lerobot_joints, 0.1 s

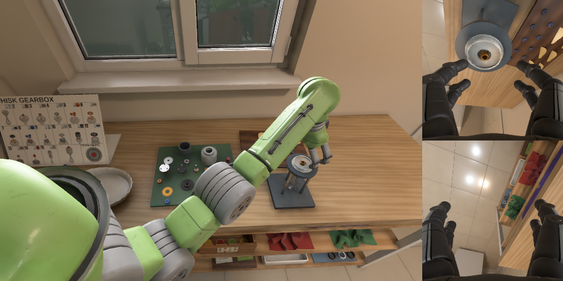R joints 30 -1 92 27 106 164 25, 473 -426 185, 0 0 -100, 64 77 0, 126, tips 18 -74 147, 18 74 147, -18 74 147, -18 -74 147. L joints -21 25 68 23 48 -123 -68, 636 -40 213, 25 -19 -95, 69 73 4, 75, tips 19 45 147, 18 -46 146, -18 -46 146, -18 46 146. Torso joints 707. Base. Head 28 46. Camera 105 36 716, 61 33 -72, 47 -88 0
{"right_j1.pos": 30.2, "right_j2.pos": -0.6, "right_j3.pos": 92.0, "right_j4.pos": 26.8, "right_j5.pos": 105.9, "right_j6.pos": 163.9, "right_j7.pos": 25.5, "right_grip.pos": 100, "right_thumb_x.pos": 18.4, "right_thumb_y.pos": -73.8, "right_thumb_z.pos": 146.7, "right_index_x.pos": 18.4, "right_index_y.pos": 73.7, "right_index_z.pos": 146.7, "right_middle_x.pos": -18.4, "right_middle_y.pos": 73.7, "right_middle_z.pos": 146.7, "right_ring_x.pos": -18.4, "right_ring_y.pos": -73.7, "right_ring_z.pos": 146.7, "left_j1.pos": -21.0, "left_j2.pos": 25.1, "left_j3.pos": 68.4, "left_j4.pos": 23.3, "left_j5.pos": 47.8, "left_j6.pos": -123.2, "left_j7.pos": -68.3, "left_grip.pos": 59, "left_thumb_x.pos": 18.6, "left_thumb_y.pos": 45.2, "left_thumb_z.pos": 147.4, "left_index_x.pos": 18.4, "left_index_y.pos": -45.8, "left_index_z.pos": 146.4, "left_middle_x.pos": -18.4, "left_middle_y.pos": -46.2, "left_middle_z.pos": 146.5, "left_ring_x.pos": -18.4, "left_ring_y.pos": 46.0, "left_ring_z.pos": 146.4, "t1.pos": 707.4, "forward.pos": 0.0, "left.pos": 0.0, "turn_left.pos": 0.0, "pan.pos": 28.0, "tilt.pos": 45.8}

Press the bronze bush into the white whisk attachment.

{"right_j1.pos": 30.2, "right_j2.pos": -0.6, "right_j3.pos": 92.0, "right_j4.pos": 26.8, "right_j5.pos": 105.9, "right_j6.pos": 163.9, "right_j7.pos": 25.5, "right_grip.pos": 100, "right_thumb_x.pos": 18.4, "right_thumb_y.pos": -73.8, "right_thumb_z.pos": 146.7, "right_index_x.pos": 18.4, "right_index_y.pos": 73.6, "right_index_z.pos": 146.7, "right_middle_x.pos": -18.4, "right_middle_y.pos": 73.6, "right_middle_z.pos": 146.7, "right_ring_x.pos": -18.4, "right_ring_y.pos": -73.6, "right_ring_z.pos": 146.7, "left_j1.pos": -20.0, "left_j2.pos": 22.7, "left_j3.pos": 69.0, "left_j4.pos": 26.6, "left_j5.pos": 45.9, "left_j6.pos": -121.0, "left_j7.pos": -70.6, "left_grip.pos": 60, "left_thumb_x.pos": 18.5, "left_thumb_y.pos": 45.3, "left_thumb_z.pos": 146.8, "left_index_x.pos": 18.4, "left_index_y.pos": -45.9, "left_index_z.pos": 146.7, "left_middle_x.pos": -18.4, "left_middle_y.pos": -46.3, "left_middle_z.pos": 146.8, "left_ring_x.pos": -18.4, "left_ring_y.pos": 46.2, "left_ring_z.pos": 146.8, "t1.pos": 707.4, "forward.pos": 0.0, "left.pos": 0.0, "turn_left.pos": 0.0, "pan.pos": 28.0, "tilt.pos": 45.8}
